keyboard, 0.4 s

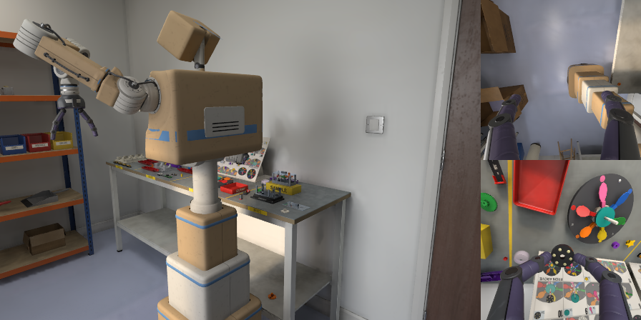R -7 352 1797, -2 96 29, -85 -17 49, 34, tips 0 -23 146, 0 28 146. L -623 121 1163, 0 100 0, 70 0 72, 126, tips 0 75 146, 0 -74 147. Base. Camera 501, 0 19 98, 100 1 0

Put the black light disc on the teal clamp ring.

R> a88 f22 w25 k9 e2 x15
